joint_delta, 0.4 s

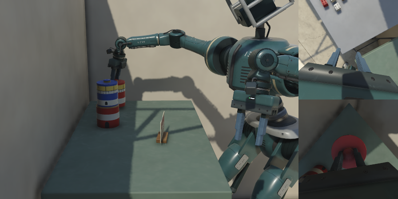R joints -45 104 32 55 -81 72 -150, 413 -718 170, 14 -20 -97, -82 -57 0, 33. L joints 115 81 -100 103 -93 94 -134, 435 460 243, 22 11 -97, 42 -91 0, 48. Torso joints 310. Base. Camera 1042 1184 602, -39 -88 -27, -91 40 0

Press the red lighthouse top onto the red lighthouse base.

R579539543545464614552467 L499501499501499498500500 T501 B500500500
